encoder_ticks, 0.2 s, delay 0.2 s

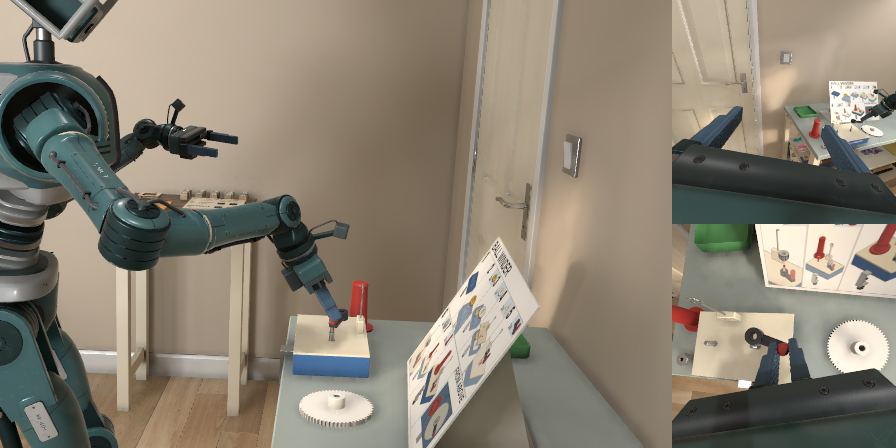R joints 40 60 -52 106 -134 66 44, 523 -320 923, 51 -1 -86, -3 -100 -1, 14. L joints -16 36 35 132 -88 49 -43, 421 308 1146, 83 -55 -7, -55 -82 -17, 110. Torso joints 459. Base. Camera 119 -1556 1363, 30 93 -21, 95 -30 5
2508,2726,1458,3249,523,2802,2551,14,1865,2453,2447,3548,1046,2610,1561,110,459,0,0,2048

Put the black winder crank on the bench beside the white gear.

2520,2708,1467,3048,592,2698,2396,0,1865,2453,2447,3548,1046,2610,1561,110,459,0,0,2048
